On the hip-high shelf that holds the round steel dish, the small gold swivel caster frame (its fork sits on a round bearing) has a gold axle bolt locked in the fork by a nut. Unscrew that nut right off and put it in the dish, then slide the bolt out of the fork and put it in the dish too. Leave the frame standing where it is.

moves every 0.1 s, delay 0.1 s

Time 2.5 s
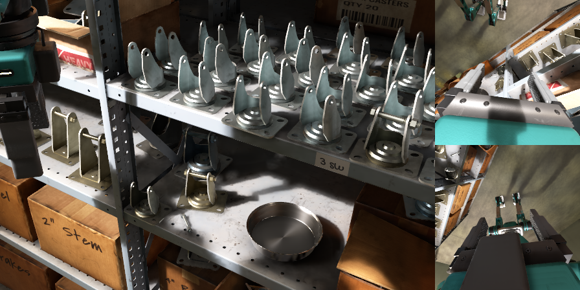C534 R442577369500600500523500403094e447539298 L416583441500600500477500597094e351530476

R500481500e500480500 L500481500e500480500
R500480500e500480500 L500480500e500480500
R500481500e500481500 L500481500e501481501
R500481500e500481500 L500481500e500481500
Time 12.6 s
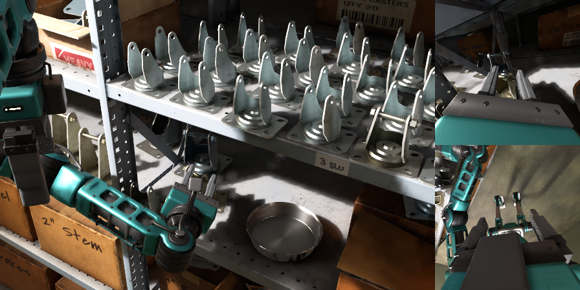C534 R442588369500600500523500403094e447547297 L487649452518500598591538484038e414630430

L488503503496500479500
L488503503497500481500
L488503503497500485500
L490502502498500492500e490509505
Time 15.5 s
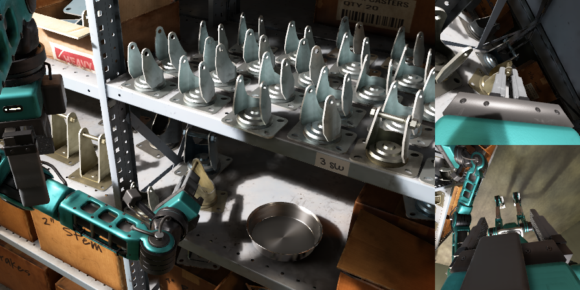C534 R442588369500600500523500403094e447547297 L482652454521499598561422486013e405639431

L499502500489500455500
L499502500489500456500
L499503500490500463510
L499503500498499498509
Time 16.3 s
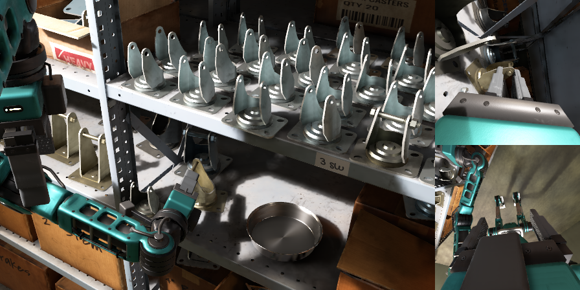C534 R442588369500600500523500403094e447547297 L482652453521499598549413489022e404641430

L500500501513499558500
L500500500514500558500
L500500500513500558500
L500500501513499558500
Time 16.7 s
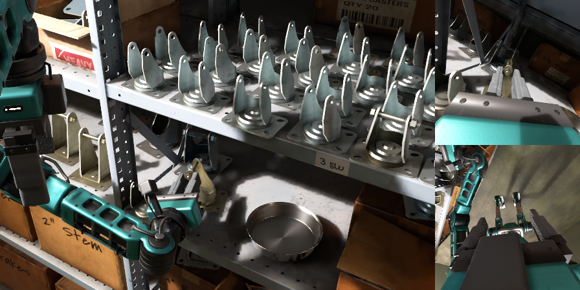C534 R442588369500600500523500403094e447547297 L482652454521500598597485479022e406638433

L501500501513500558500
L500500501513500558500
L500500500513500558500
L500501500513500558500e508489507
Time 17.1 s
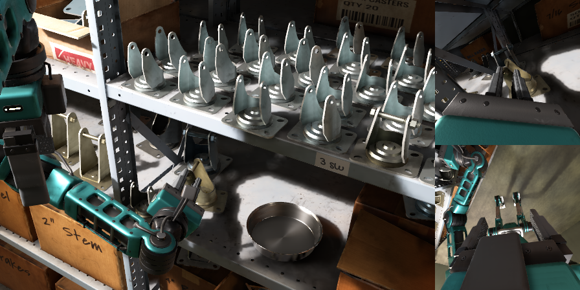C534 R442588369500600500523500403094e447547297 L482652454521500598572568485022e408635435

L500500500513500554485
L500500501508500533500
L500500500501500506500
L500503500493500477500
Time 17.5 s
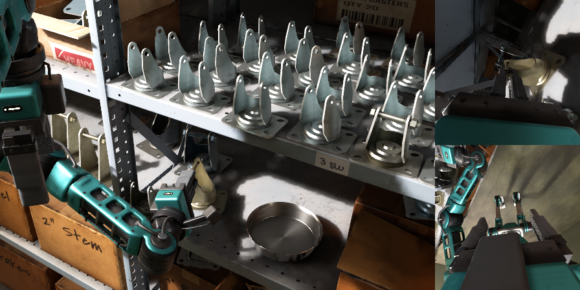C534 R442588369500600500523500403094e447547297 L482651454521499598519598497012e411631438

L500504500488500454500
L500504500486500443500
L500504500486501442500
L500505501486501442500
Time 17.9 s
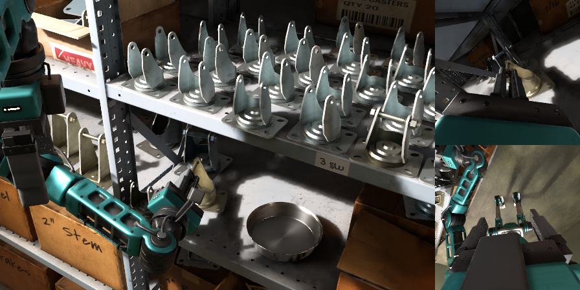C534 R442588369500600500523500403094e447547297 L482651454520499598576563485012e409634436

L500505501486500442500
L500505501485500442500
L500505501485501442500
L500505501485501442504
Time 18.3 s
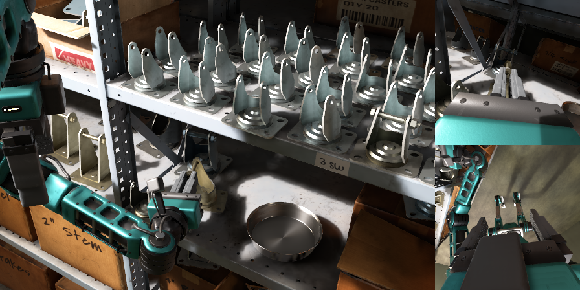C534 R442588369500600500523500403094e447547297 L482651453520499598596480480012e407637433

L500505501485501441500
L501505501486500442500
L501505501486500442500
L500504501485501442500
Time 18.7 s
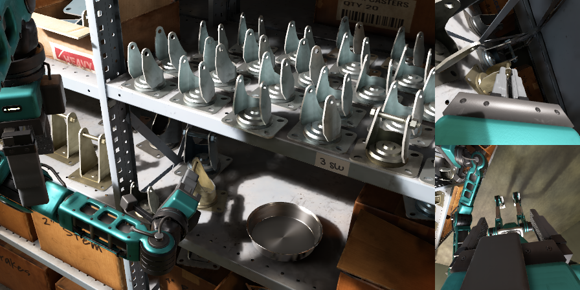C534 R442588369500600500523500403094e447547297 L482651453520498598545411489012e405640430

L500504501486501446500
L500504501491500466500
L500503501496500487500
hold
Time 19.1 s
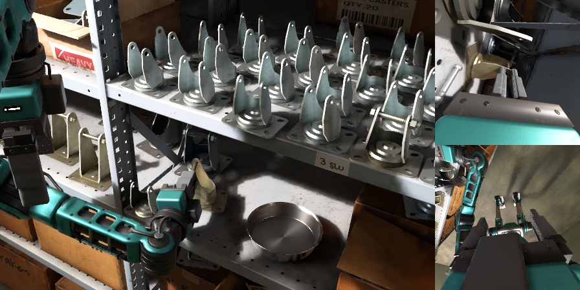C534 R442588369500600500523500403094e447547297 L482651453520499598484401502012e403642427

hold
L500503501505500524510e502497506
L500502501510500548500
L500502501512500557500
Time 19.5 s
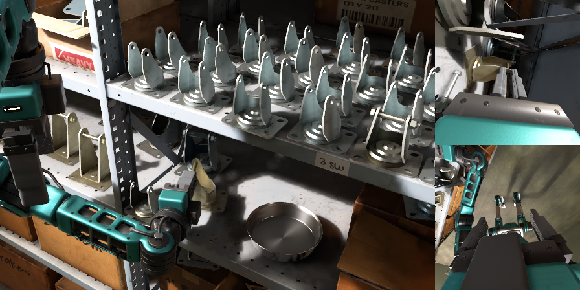C534 R442588369500600500523500403094e447547297 L482651453521499598507400497012e404641428

L500503501513500558500
L500500500513500558500
L500500500513499558500
L500500501513499558500
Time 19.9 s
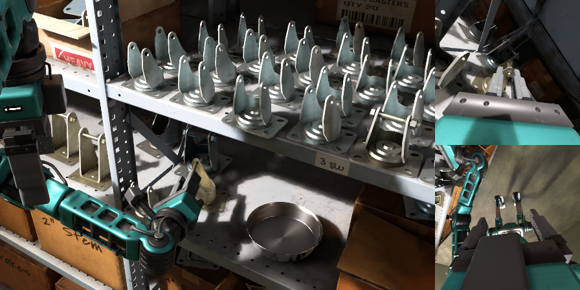C534 R442588369500600500523500403094e447547297 L482652453521500598581444483022e405639431

L500500501513500558500
L500500501513500558500
L500500500513500558500
L500500500513500558500
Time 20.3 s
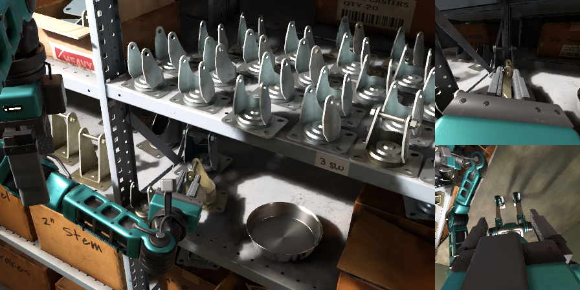C534 R442588369500600500523500403094e447547297 L482652454521500598593530480022e407637434

L500500501513500558500
L500500501514500558500e508489507
L500500500513500553486
L500500500507500533500
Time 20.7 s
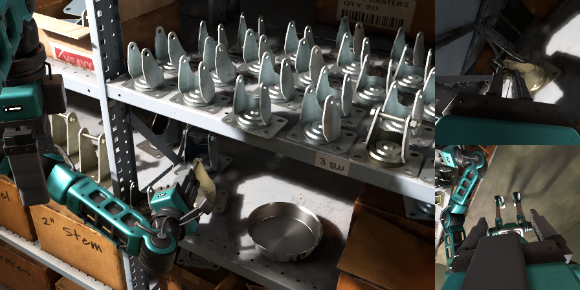C534 R442588369500600500523500403094e447547297 L482652454521499598536593493022e409633437

L500500500501500506500
L500502500494500477500
L500502500489500454500
L500502500486500443494
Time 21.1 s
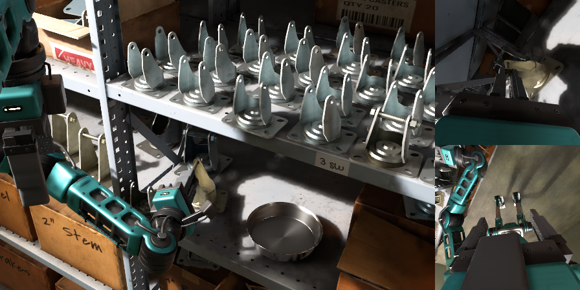C534 R442588369500600500523500403094e447547297 L482651454521499598541591492013e410632437

L500503500486500441500
L500502500486501441500
L500502500486501442500
L500501500486500442500
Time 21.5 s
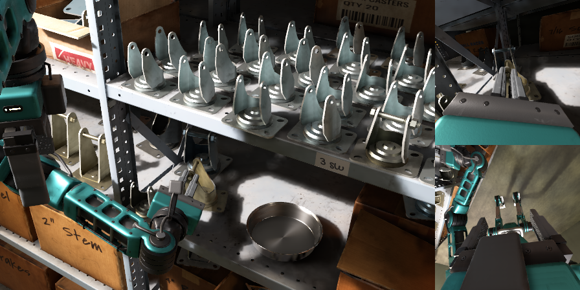C534 R442588369500600500523500403094e447547297 L482652454521499598595524480012e408636435

L500501500486500441504
L499501500486500441500
L499501500486500443500
L499502500487500443500
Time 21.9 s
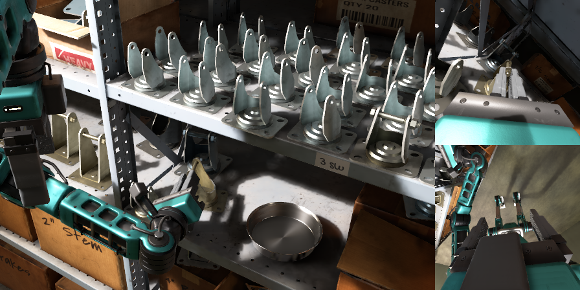C534 R442588369500600500523500403094e447547297 L482651454521500598577439483012e405639432

L499502500486499442500
L499502500486500443500
L499502500488500451510
L499502500497499491500e501499501
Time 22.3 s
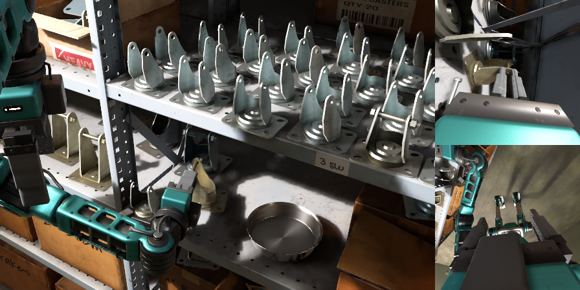C534 R442588369500600500523500403094e447547297 L482652454521499598504400498016e403641429

L500500500507499534500
L500500501512500554500
L500500500513500558500
L500500500513500558500
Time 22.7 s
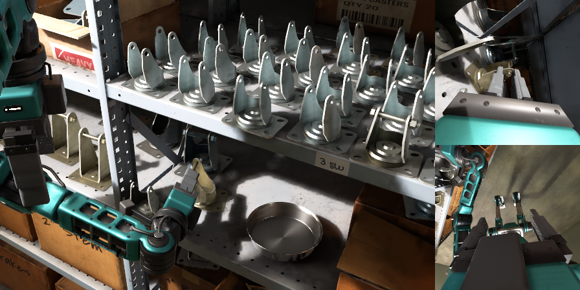C534 R442588369500600500523500403094e447547297 L482652454521500598549413490022e404641430

L500500500513500558500
L501500501514500558500
L500500501514500558500
L500500501513499557500
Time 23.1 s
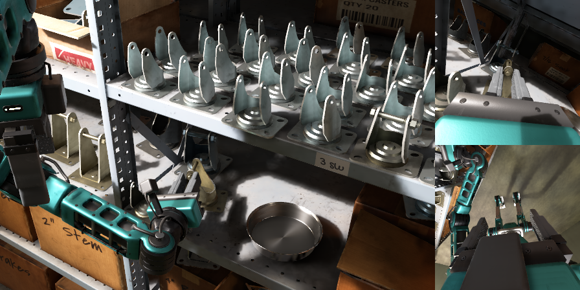C534 R442588369500600500523500403094e447547297 L482652454521499598597486479022e406638433

L500500500513499557500
L500500500513500558500
L500500500513500558500e507489508
L500500500513500558500
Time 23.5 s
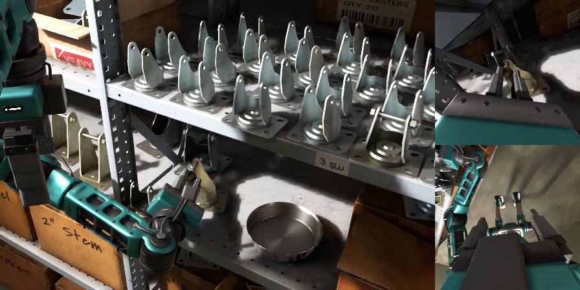C534 R442588369500600500523500403094e447547297 L482652454521500598572568485022e408635435

L500499500512500554486
L500500500507500533500
L500500501502500506500
L500502500494500476500
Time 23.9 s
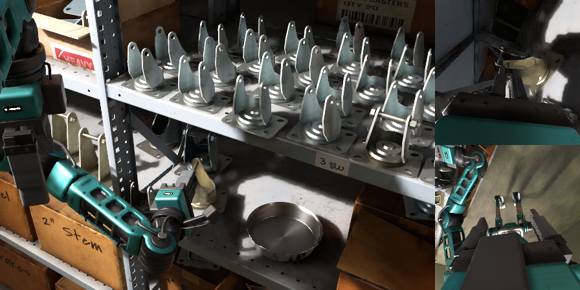C534 R442588369500600500523500403094e447547297 L482651454521499598519598497012e410631438

L500502500489500454500
L500502500487500444500
L500502500486501441496
L500501500486501441500
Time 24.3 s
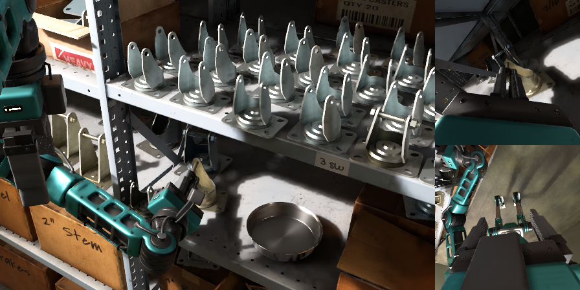C534 R442588369500600500523500403094e447547297 L482652454520499598575564485012e409634436

L500501500486500441500
L500501500486500441500
L499501500487500443500
L499501500487500443500
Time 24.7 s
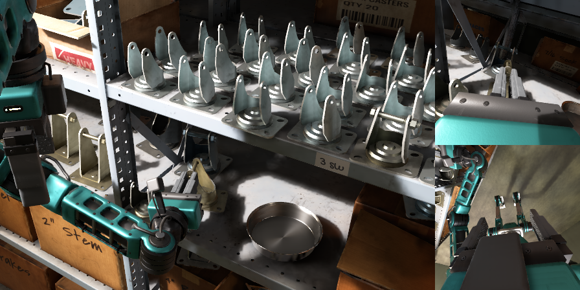C534 R442588369500600500523500403094e447547297 L482652454521499598596479479012e406638433

L499501500486500442500
L499501500486500443500
L499501500486500443500
L500502500486500442500
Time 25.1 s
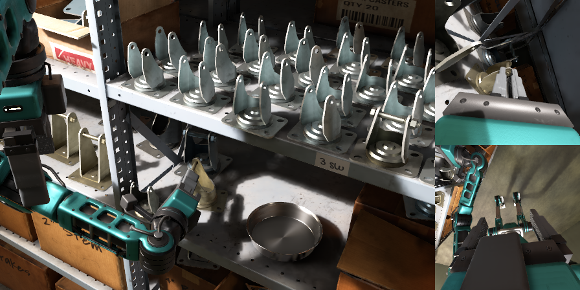C534 R442588369500600500523500403094e447547297 L482651454521499598544411490012e404640430

L499502500487500447500
L499502500492500467500
hold
L499503500498499499500
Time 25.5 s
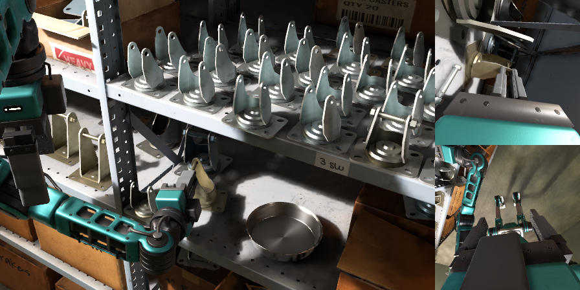C534 R442588369500600500523500403094e447547297 L482651454521498598483402502012e403642428

hold
L500500500500500500500
hold
hold
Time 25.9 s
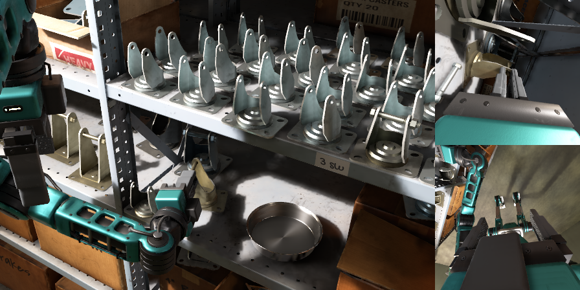C534 R442588369500600500523500403094e447547297 L482651454521499598482402502012e403642427

hold
L500502500505499525510
L500503500510499550500
L499503501512499558500
L500500501513500558500
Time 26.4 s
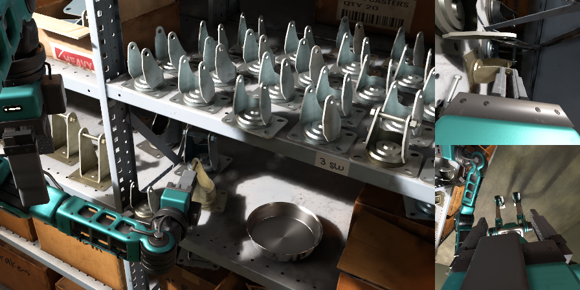C534 R442588369500600500523500403094e447547297 L482652454520500598518402496018e403641428

L500499500513500558500
L500499500514500558500
L500500500514500558500
L500500500513500558500
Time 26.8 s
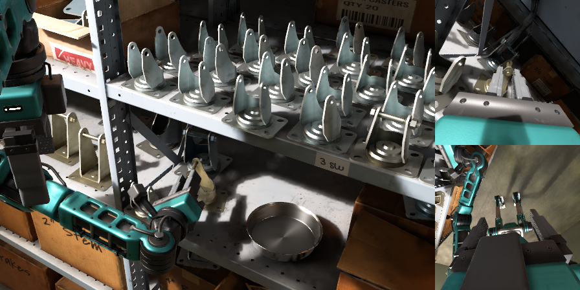C534 R442588369500600500523500403094e447547297 L482652454521500598587454482022e405640431

L500500500513500557500
L500500501513500558500e507491508
L501500501513499558500
L500500500513500558500
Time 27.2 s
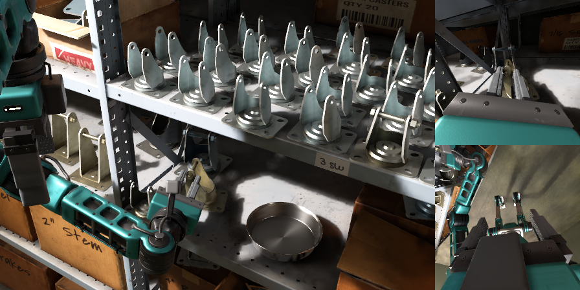C534 R442588369500600500523500403094e447547297 L482652454521500598590540481022e407637434

L500500500513500558500
L500500500512500553486
L500500500508500532500
L500500500502500506500
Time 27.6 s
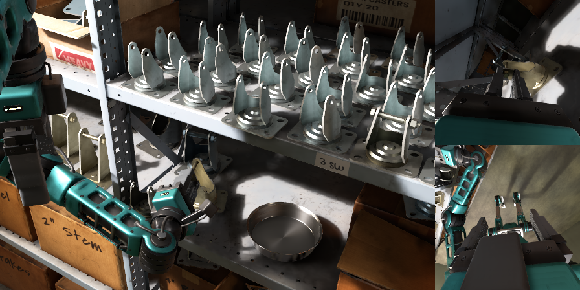C534 R442588369500600500523500403094e447547297 L482652454521500598528596494022e409633436

L500500500494500477500
L500502500488500454500
L500502500487500444500
L500502500487500442500
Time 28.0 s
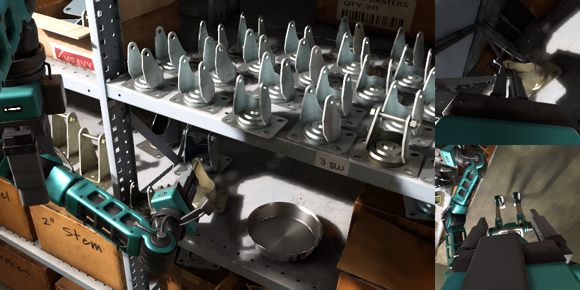C534 R442588369500600500523500403094e447547297 L482651454520500598551585490012e408634436

L500502500486501441496
L500502500486501441500
L500502500486500442500
L500502500486500442500
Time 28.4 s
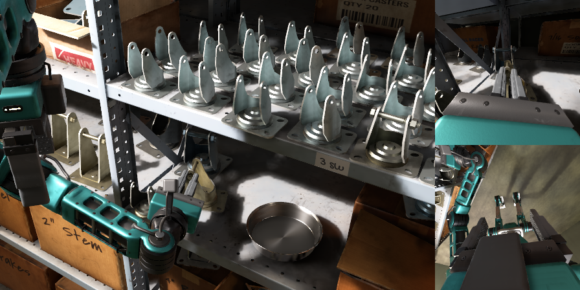C534 R442588369500600500523500403094e447547297 L482651454521499598597513479012e406638433

L500502500486500442500
L499502500486500441500
L499502500486500441500
L499502501486500442500
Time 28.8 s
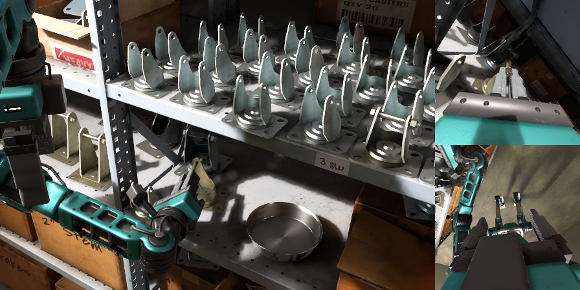C534 R442588369500600500523500403094e447547297 L482651454521499598570431485012e404640430

L499502501486500442500e497504496
L499502500488500450510
L499502500497500490500
L499502500507499533500
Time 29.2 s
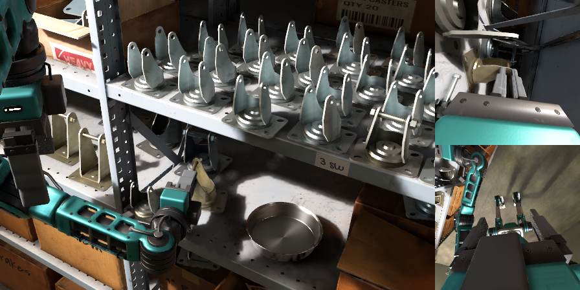C534 R442588369500600500523500403094e447547297 L482651454521499598496400500013e403642428

L500500501512499553500
L500500500513500557500
L500500500513500558500
L500500500513500558500
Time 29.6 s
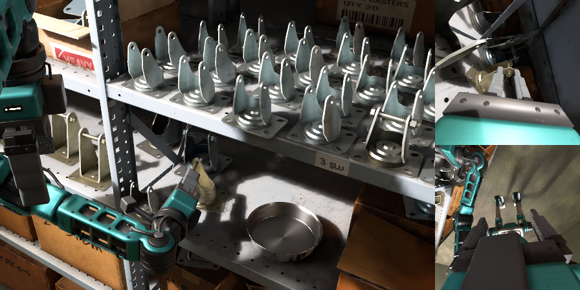C534 R442588369500600500523500403094e447547297 L482652454521500598558419487022e404641429

L500500500513500558500
L500500500514499558500e507492508
L501500501514499558500
L500500501513500558500
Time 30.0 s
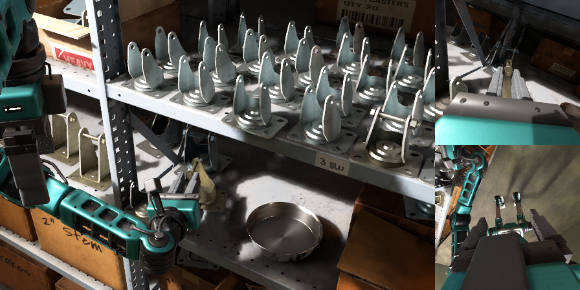C534 R442588369500600500523500403094e447547297 L482652454521499598598496479022e406638432

L500500500512500558500
L500500500513500558500
L500500500514500558500
L500500500512500554486
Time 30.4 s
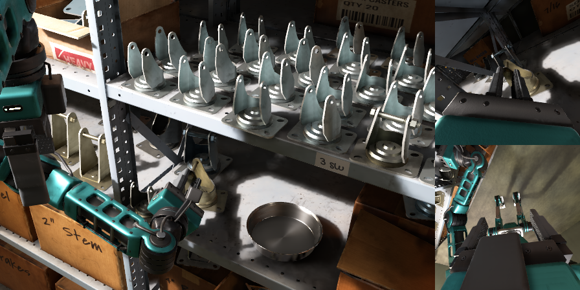C534 R442588369500600500523500403094e447547297 L482652454521500598564576487022e408635435

L500500500507499533500
L500500500501500506500
L500500500495500476500
L500502500489500454500
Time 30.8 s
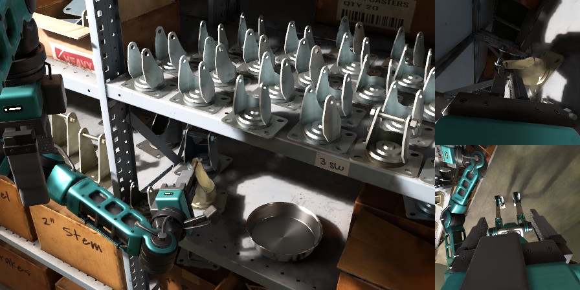C534 R442588369500600500523500403094e447547297 L482651454521499598521598496012e409633437

L500502500487501444500
L500502500486501441496
L500502500486500441500
L500501500486500441500
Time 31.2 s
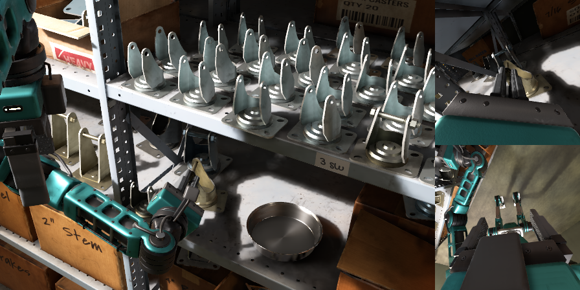C534 R442588369500600500523500403094e447547297 L482652454521499598582555483012e407636435

L500501500486500442500
L500501500486500442500
L500501500487500442500
L499501500487500443500
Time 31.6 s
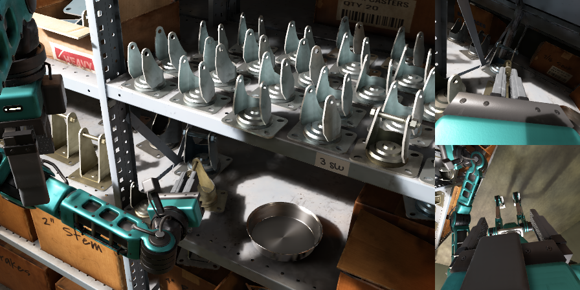C534 R442588369500600500523500403094e447547297 L482652454520500598593468481012e405639431

L499501500486501443500
L499502500486500442500
L499502500486500443500e498502494
L499502500487500447500
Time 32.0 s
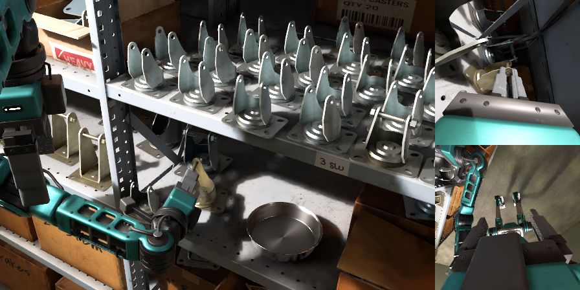C534 R442588369500600500523500403094e447547297 L482651454521499598533406492012e403642428

L499502500492500467500
L499503500497499488500
hold
L499503500499500501500
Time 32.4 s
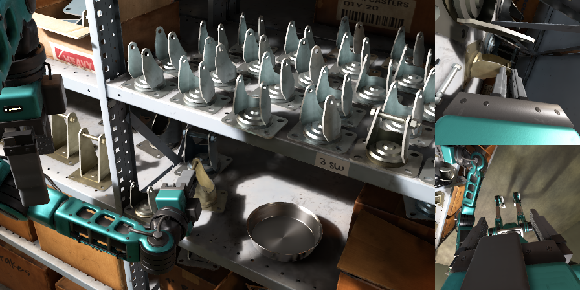C534 R442588369500600500523500403094e447547297 L482651454521498598482402502012e403642427

hold
hold
L500500500500500500500
hold
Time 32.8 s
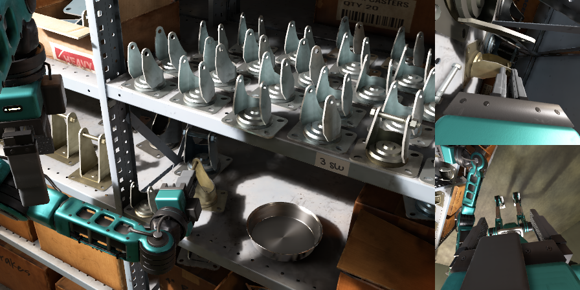C534 R442588369500600500523500403094e447547297 L482651454521498598482402502012e403642427

hold
hold
L500502500504499525510
L500503500510499548500
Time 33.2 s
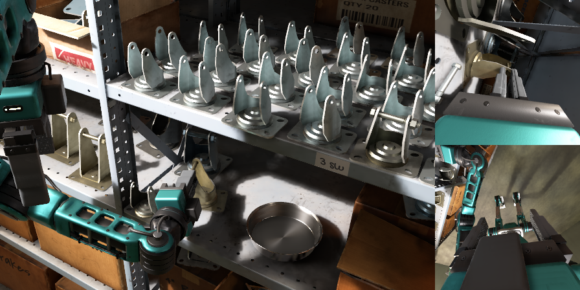C534 R442588369500600500523500403094e447547297 L482651454521499598486401502012e402642427

L499503500513499557500
L500500501513500557500
L500499500513500558500
L500500500513500558500
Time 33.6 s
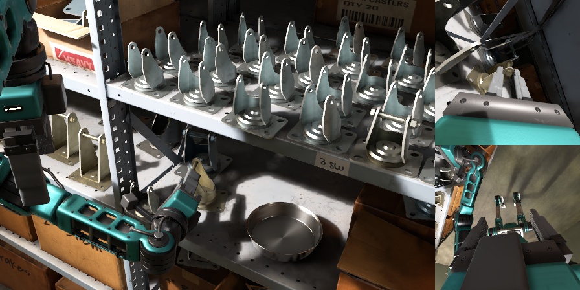C534 R442588369500600500523500403094e447547297 L482652454521500598565425486022e404641429

L500500500513499558500
L500500500514500558500
L500500500513500558500
L500500501513500558500e507492508
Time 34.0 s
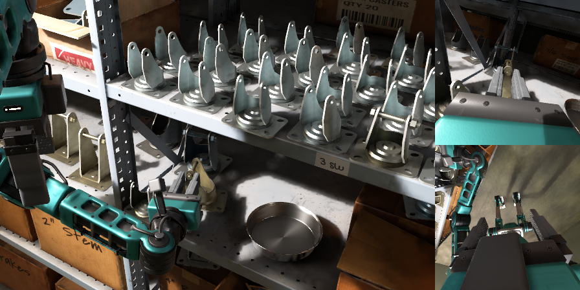C534 R442588369500600500523500403094e447547297 L482652454521500598598506479022e405639432

L500500500513500558500
L500500500513500558500
L500500500513500558500
L500500501513500555486
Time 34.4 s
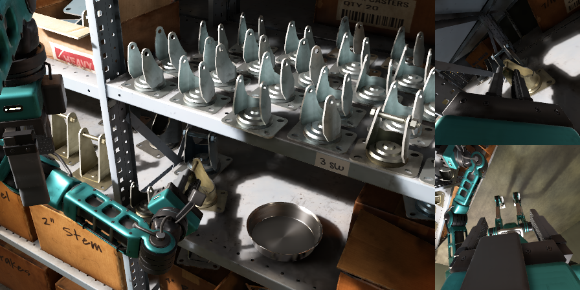C534 R442588369500600500523500403094e447547297 L482652454521500598557582488022e407636435

L500500500508500535500
L500500500502500509500
L500501500495500479500
L500502500489500455500
